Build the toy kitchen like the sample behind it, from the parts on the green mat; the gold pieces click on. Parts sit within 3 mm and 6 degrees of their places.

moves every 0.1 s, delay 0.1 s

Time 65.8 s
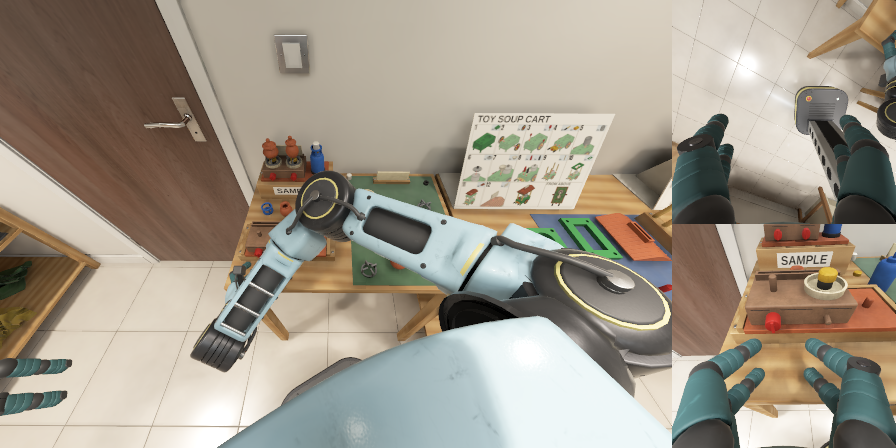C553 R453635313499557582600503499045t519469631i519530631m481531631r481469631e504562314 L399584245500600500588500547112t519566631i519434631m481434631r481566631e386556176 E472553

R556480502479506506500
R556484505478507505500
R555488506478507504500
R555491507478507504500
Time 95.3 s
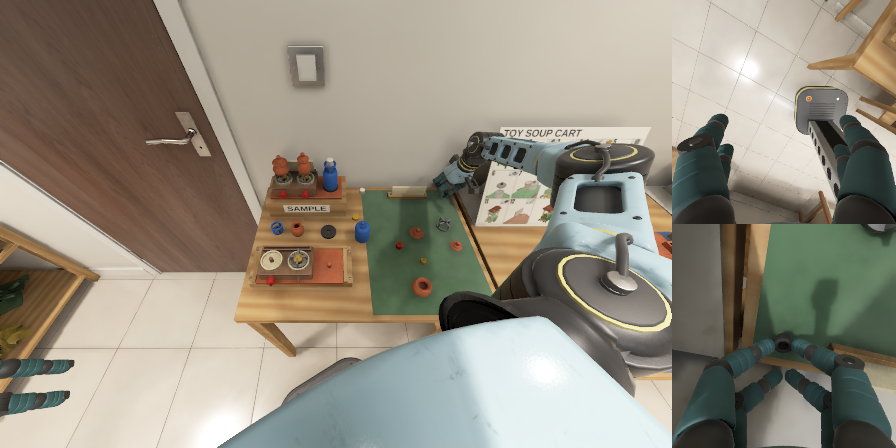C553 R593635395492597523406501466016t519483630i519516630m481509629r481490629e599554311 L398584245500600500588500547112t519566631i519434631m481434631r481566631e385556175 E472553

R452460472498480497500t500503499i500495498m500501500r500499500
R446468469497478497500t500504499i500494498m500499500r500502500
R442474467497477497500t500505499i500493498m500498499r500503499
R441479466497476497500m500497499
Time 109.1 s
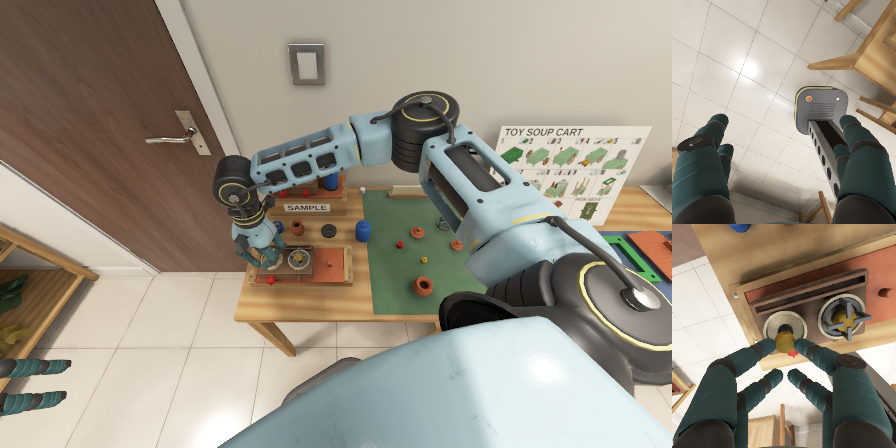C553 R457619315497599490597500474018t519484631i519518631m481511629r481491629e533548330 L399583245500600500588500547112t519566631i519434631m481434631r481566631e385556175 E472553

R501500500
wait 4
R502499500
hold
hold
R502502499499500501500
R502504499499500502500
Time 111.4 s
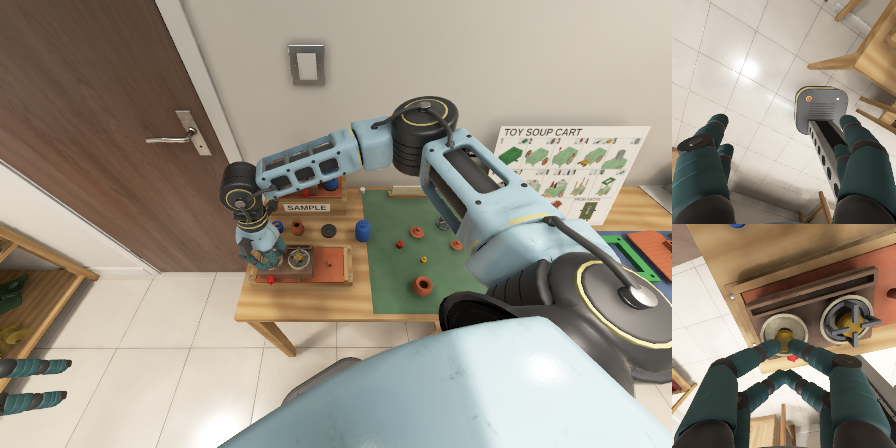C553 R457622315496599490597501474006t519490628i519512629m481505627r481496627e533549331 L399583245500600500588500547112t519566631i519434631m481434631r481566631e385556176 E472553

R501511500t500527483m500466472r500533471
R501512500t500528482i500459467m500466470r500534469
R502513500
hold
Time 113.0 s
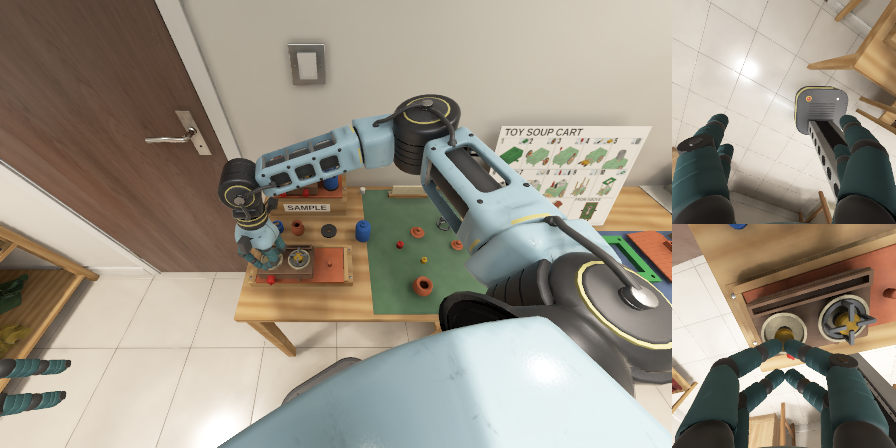C553 R457620315496599489597501474004t519489629i519509629m481509629r481492629e534549330 L399583245500600500588500547112t519566631i519434631m481434631r481566631e385556175 E472553

Rt500497502m500505502r500494502
Rt500490501i500511501m500512501r500488501
R502498500
hold
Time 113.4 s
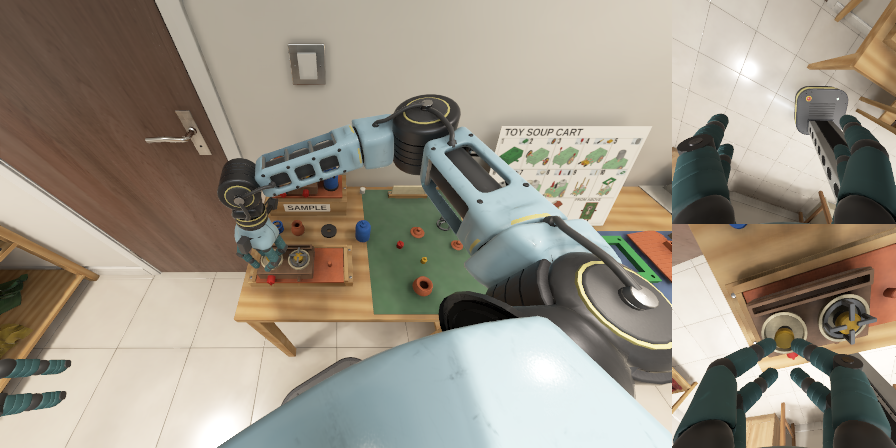C553 R457620315496599489597501474026t519479631i519520631m481521631r481480631e534549330 L399583245500600500588500547112t519566631i519434631m481434631r481566631e385556175 E472553

Rr500496500
hold
R501500499
R501502499
R501505499
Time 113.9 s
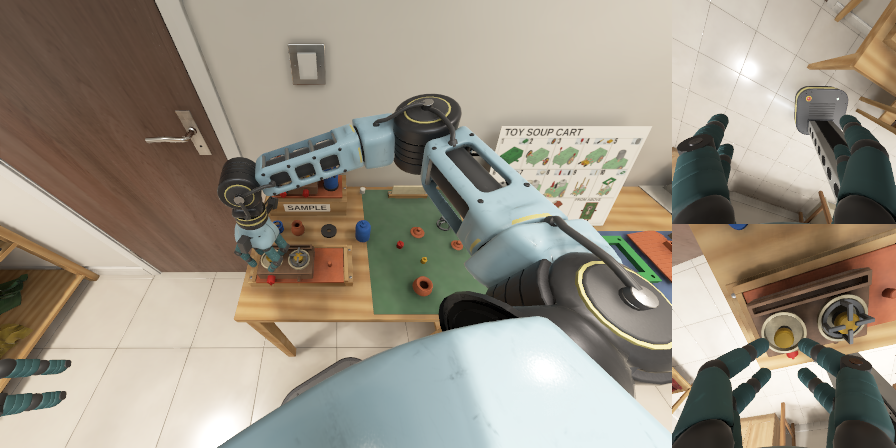C553 R457620315496599489597501474029t519477631i519523631m481523631r481477631e534548330 L399583245500600500588500547112t519566631i519434631m481434631r481566631e385556175 E472553

R501507500
R501508500
R501506500
hold
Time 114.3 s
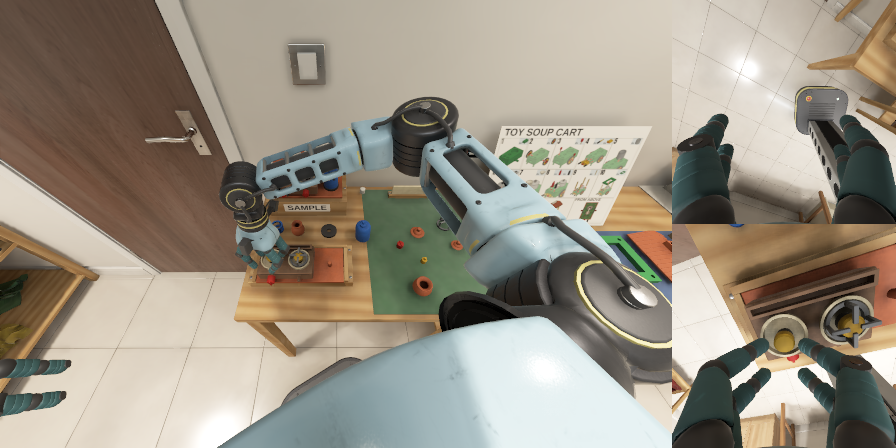C553 R457622315496599489597501474029t519477631i519523631m481523631r481477631e533550330 L399583245500600500588500547112t519566631i519434631m481434631r481566631e386556175 E472553

hold
hold
R502500499t500505500i500495500m500495500r500505500
hold
Rt500505500i500495500r500505500
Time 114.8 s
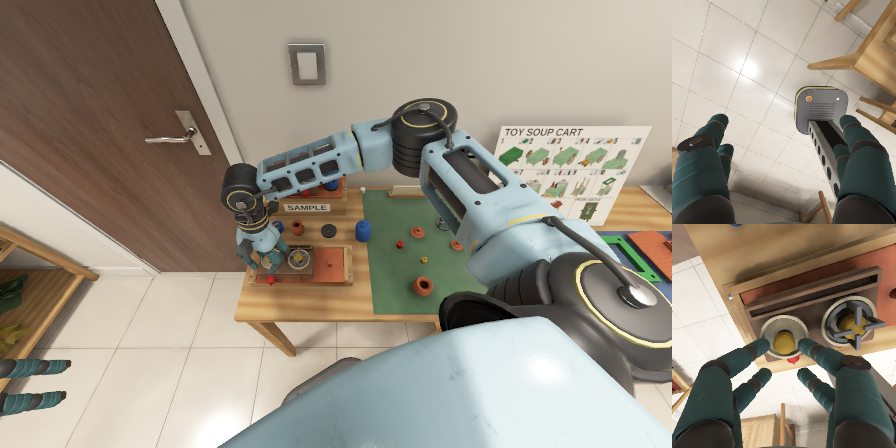C553 R457623315496599489597501474023t519480631i519520631m481520631r481480631e534550330 L399583245500600500588500547112t519566631i519434631m481434631r481566631e386556175 E472553

Rt500505500i500495500m500495500r500505500
Rt499500500i500495500m500495500r500504500
Rt500502499i500498499m500499499r500502499
Rt500503499i500497499m500499499r500502499
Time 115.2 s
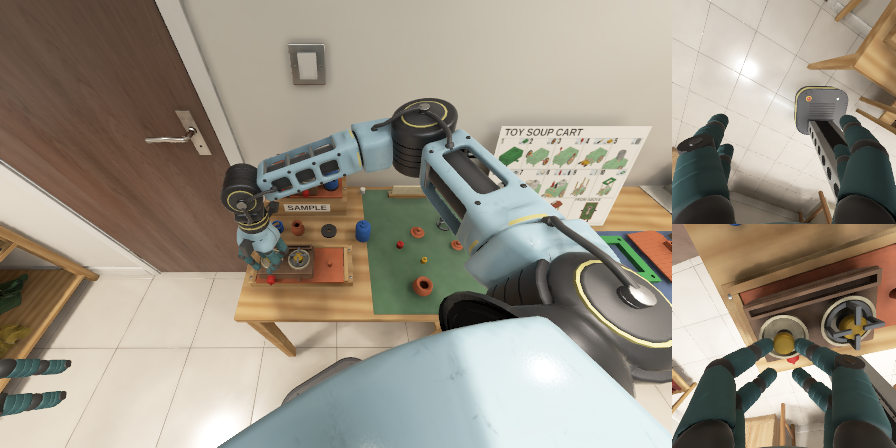C553 R457623315496599489597501474020t519482631i519518631m481516631r481485631e534550330 L399583245500600500588500547112t519566631i519434631m481434631r481566631e385556175 E472553

R501499500
R501498500i500497499
R501497500
R501496500
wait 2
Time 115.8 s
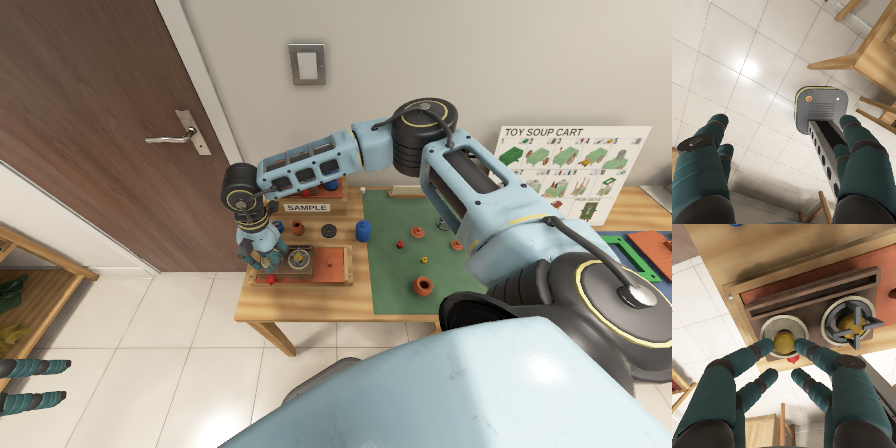C553 R457622315496599489597501474019t519483631i519518631m481516630r481486630e534549330 L399583245500600500588500547112t519566631i519434631m481434631r481566631e386556175 E472553

Ri500495499m500499500r500501500
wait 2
R501499499t500501500i500498499
R501498499t500499500i500501500m500501500r500499500
Rt500498500i500503500m500503500r500497500
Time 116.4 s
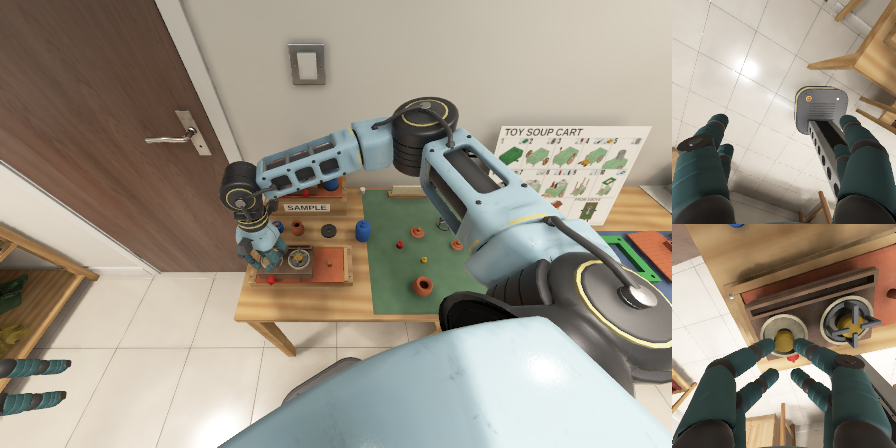C553 R457621315496599489597501474019t519483631i519518631m481515630r481486630e534549330 L399583245500600500588500547112t519566631i519434631m481434631r481566631e385556175 E472553

R502497500t500495500i500505500m500505500r500495500
R505489501t500490500i500510500m500511501r500488501e502490500
R510479503t500488500i500512500m500513501r500485501e511487502
R525476508501501500500i500509500m500511501e526486504
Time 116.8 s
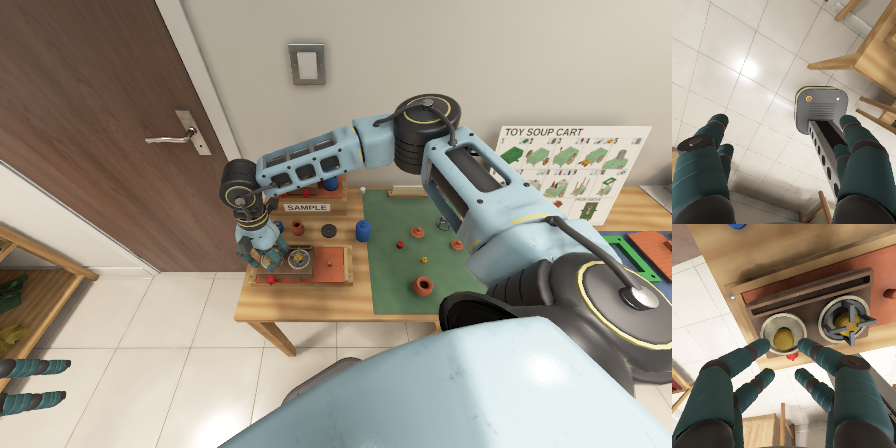C553 R458618315496599489597501474036t519474631i519526631m481524631r481477631e535547331 L399583245500600500588500547112t519566631i519434631m481434631r481566631e386556175 E472553

R541479513t500495500e541488505
R556487518501502499500
R563491521m500502500
R566495522501502499500r500499500
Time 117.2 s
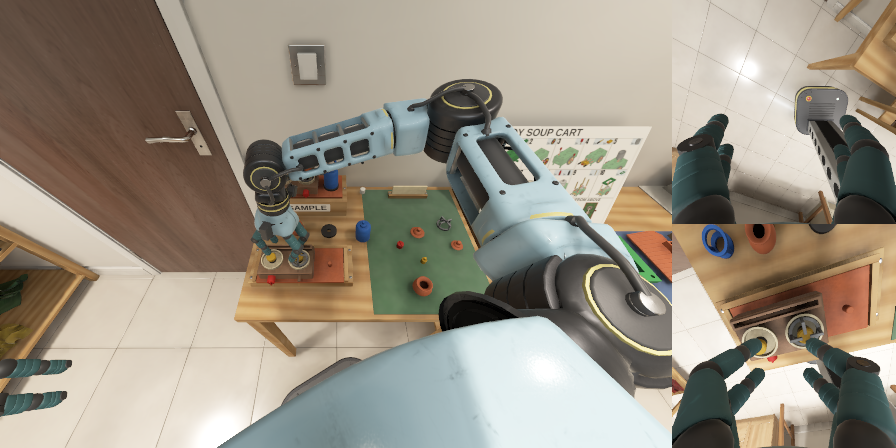C553 R474613321496599491596502472045t519469631i519531631m481530631r481470631e551544332 L399583245500600500588500547112t519566631i519434631m481434631r481566631e385556175 E472553

R566498523501502499500
R567500522501502498500
R567502522501502498500
R567503522501502498500
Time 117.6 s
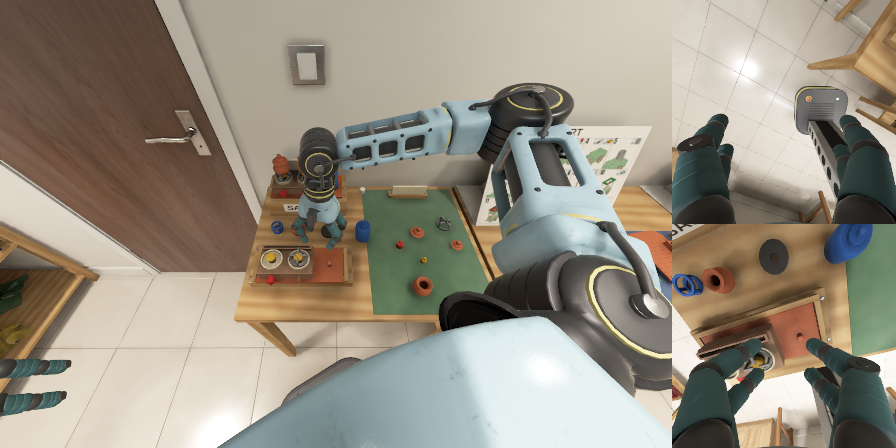C553 R498612330496600492595501470045t519469631i519531631m481531631r481469631e573545328 L399583245500600500588500547112t519566631i519434631m481434631r481566631e385556175 E472553

R567504523502502498500
R567504522502502498500
R567505522502503498500
R567506522
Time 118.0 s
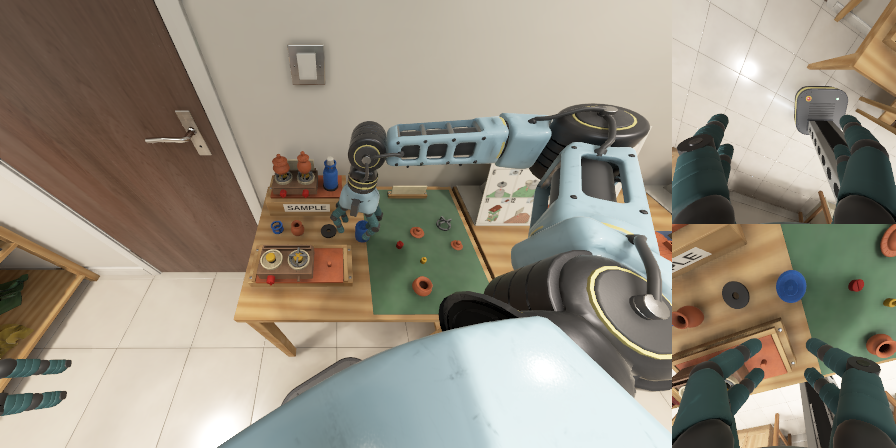C553 R517614336497600494595501468045t519469631i519531631m481531631r481469631e591548318 L399583245500600500588500547112t519566631i519434631m481434631r481566631e385556175 E472553

R567507522501503498500
R567507522502502498500
R567508522502502498500
R567509522502502498500
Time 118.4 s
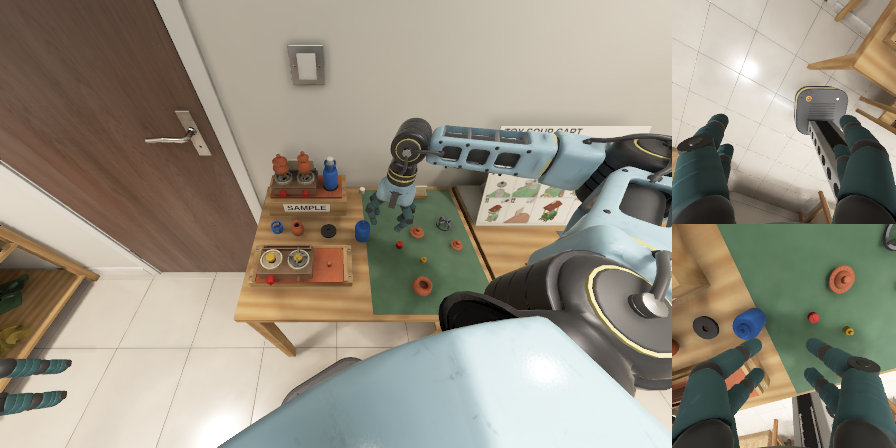C553 R539616344497600496594501465045t519469631i519531631m481531631r481469631e604551305 L399583245500600500588500547112t519566631i519434631m481434631r481566631e385556175 E472553

R566511522502503498500
R566512522
R566513522502502498500e512507476
R566515522502502498500e509508479
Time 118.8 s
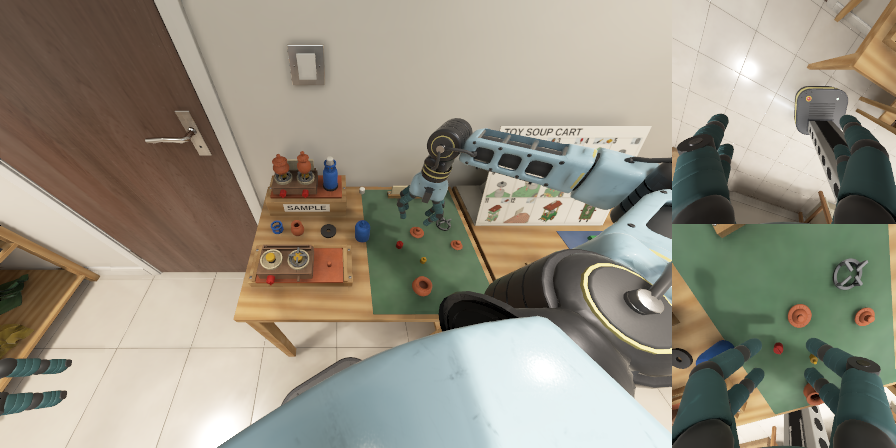C553 R560620352498600497593501463045t519469631i519531631m481531631r481469631e610553296 L398583245500600500588500547112t519566631i519434631m481434631r481566631e385556175 E472553

R564518522502502498500
R561523520502502499500
R556529518502502499500
R542531513
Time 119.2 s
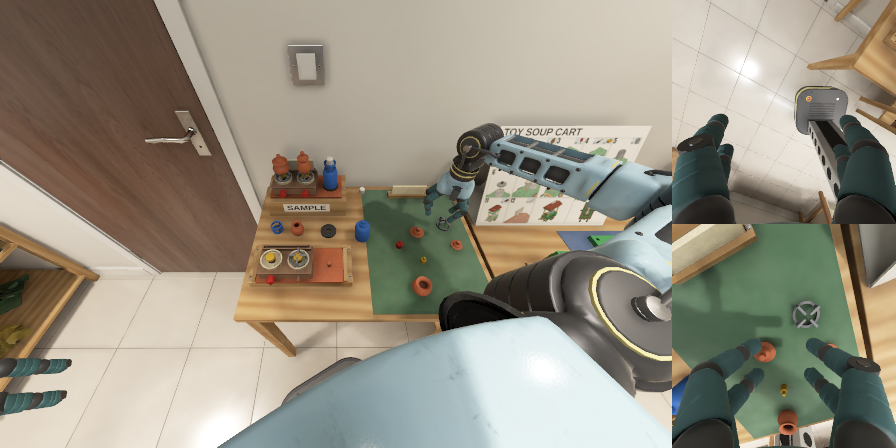C553 R582628360499600499592501460045t519469631i519531631m481531631r481469631e612555292 L398583245500600500588500547112t519566631i519434631m481434631r481566631e385556175 E472553

R527530508
R514521504501501498500
R506511501
hold
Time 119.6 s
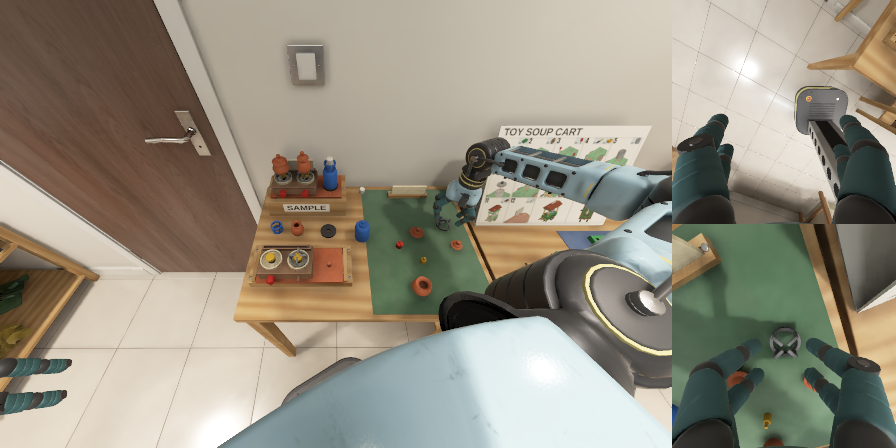C553 R587635362500600499591500459045t519469631i519531631m481531631r481469631e611554294 L398583245500600500588500547112t519566631i519434631m481434631r481566631e385556175 E472553

hold
hold
hold
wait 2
R499500499
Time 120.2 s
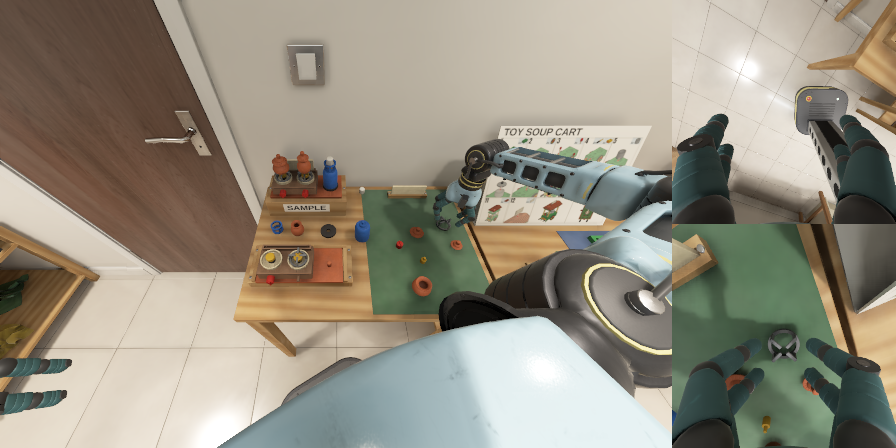C553 R588635362500600500591500459045t519469631i519531631m481531631r481469631e611554294 L398583245500600500588500547112t519566631i519434631m481434631r481566631e385556175 E472553

hold
hold
R499499499
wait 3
R501506499500498501500
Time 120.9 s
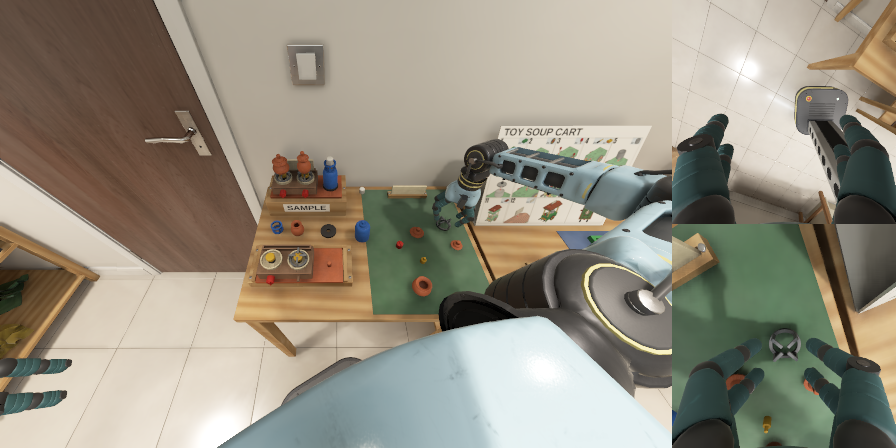C553 R587635362500600500591500459045t519469631i519531631m481531631r481469631e611554294 L398583245500600500588500547112t519566631i519434631m481434631r481566631e385556175 E472553

R502513499501497501500
R502518499
R501517499
R500511499
